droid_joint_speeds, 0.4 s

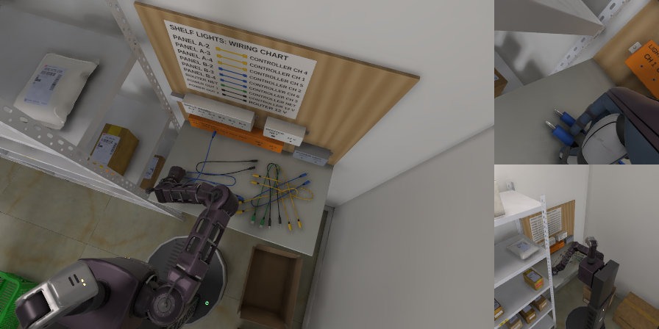R joints 84 11 -119 106 30 -69 107, 466 71 865, 7 2 -100, 97 21 7, 8, tips 13 25 104, 13 54 106, 6 37 63, -8 34 56, -18 33 50. Torso joints 694. Base. Camera 250 -314 1977, 31 10 -94, 31 -95 1

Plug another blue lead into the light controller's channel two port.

[-0.03, -0.02, 0.00, -0.04, -0.01, 0.01, 0.00, 0.90, 0.000, 0.000, 0.000, 0.000, 0.000, 0.000, 0.000, 0.000, 0.000, 0.000, 0.000, 0.000, 0.000, 0.000, 0.000, 0.000, 0.000, 0.000, 0.000]
